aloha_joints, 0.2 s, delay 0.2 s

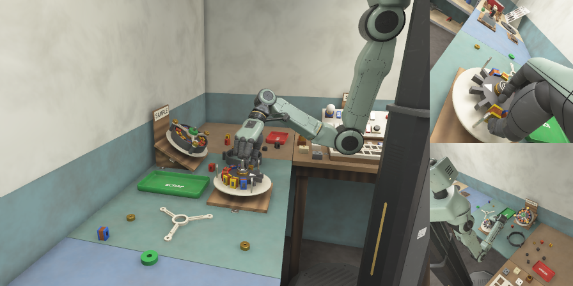R joints -49 2 118 44 -97 -54, 226 406 97, -9 15 -98, -46 87 17, 20, tips 19 27 149, 20 81 150, 8 52 87, -13 49 79. Torso joints 654. Base. Camera -581 990 512, 83 -46 -32, -48 -87 0
[-0.851, 0.032, 2.067, 0.763, -1.697, -0.949, 0.17, 0.019, 0.027, 0.149, 0.020, 0.081, 0.150, 0.008, 0.052, 0.087, -0.013, 0.049, 0.079, 0.654, 0.000, 0.000, 0.000]

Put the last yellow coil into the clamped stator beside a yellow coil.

[-0.837, 0.052, 2.127, 0.762, -1.742, -0.879, 0.17, 0.019, 0.030, 0.149, 0.019, 0.086, 0.150, 0.008, 0.053, 0.089, -0.013, 0.049, 0.079, 0.654, 0.000, 0.000, 0.000]
